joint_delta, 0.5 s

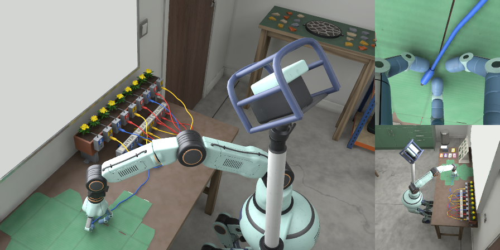R joints -36 53 53 -3 59 -125, 531 421 5, 5 12 -99, -95 32 0, 26, tips 0 -21 132, 18 11 133, -18 10 133. Torso joints 137. Base. Camera -52 1008 1228, 28 -70 -65, -90 -43 8

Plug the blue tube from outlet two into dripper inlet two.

R502500502501497498484t500507500i492496500m507495500 B500500500
